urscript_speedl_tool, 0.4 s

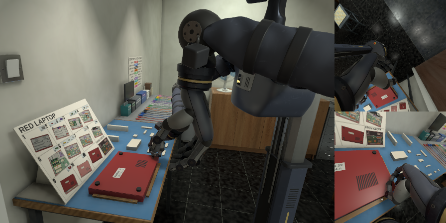R -44 481 864, -22 96 -16, -59 0 81, 5, tips 18 32 106, 18 60 108, 7 44 66, -10 42 59, -22 41 53. L 6 191 346, -63 77 10, -75 -64 13, 31, tips 15 -24 124, 21 -70 125, 4 -69 125, -12 -69 122, -28 -72 110. Base. Camera 522, 1 29 96, 100 -4 0

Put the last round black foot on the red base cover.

speedl(in_tool([-0.012, 0.002, 0.031, 0.00, 0.00, 0.02]), a=5) # right
rq_move(249) # right
set_thumb([0.000, 0.000, 0.000]) # right
set_index([0.000, 0.000, 0.000]) # right
set_middle([0.000, 0.000, 0.000]) # right
set_ring([0.000, 0.000, 0.000]) # right
set_little([0.000, 0.000, 0.000]) # right
speedl(in_tool([0.000, 0.000, 0.000, 0.00, 0.00, 0.00]), a=5) # left
rq_move(173) # left
set_thumb([0.000, 0.000, 0.000]) # left
set_index([0.000, 0.000, 0.000]) # left
set_middle([0.000, 0.000, 0.000]) # left
set_ring([0.000, 0.000, 0.000]) # left
set_little([0.000, 0.000, 0.000]) # left
set_base([0.000, 0.000, 0.000])
